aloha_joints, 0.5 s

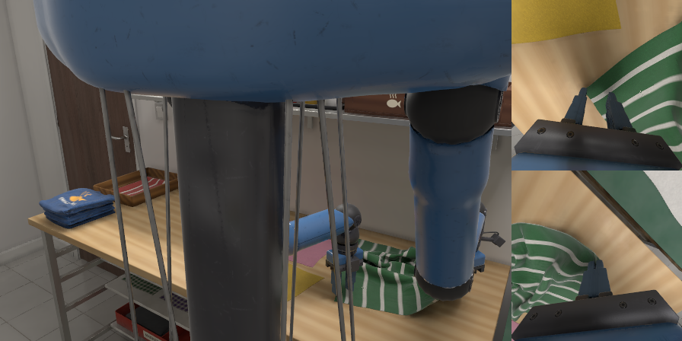R joints 1 18 79 -1 -92 -139, 571 -228 92, 10 -1 -100, -67 -74 -6, 2. L joints -21 14 75 0 -89 -101, 493 61 35, 0 0 -100, 85 -53 0, 37. Torso joints 799. Base. Camera -512 -288 724, 81 51 -30, 53 -85 -2
[-0.361, 0.249, 1.305, -0.004, -1.557, -1.768, 0.39, 0.022, 0.320, 1.377, -0.010, -1.598, -2.429, 0.02, 0.799, 0.000, 0.000, 0.000]

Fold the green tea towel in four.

[-0.357, 0.256, 1.228, 0.004, -1.485, -1.772, 0.39, 0.022, 0.319, 1.378, -0.009, -1.598, -2.430, 0.01, 0.799, 0.000, 0.000, 0.000]
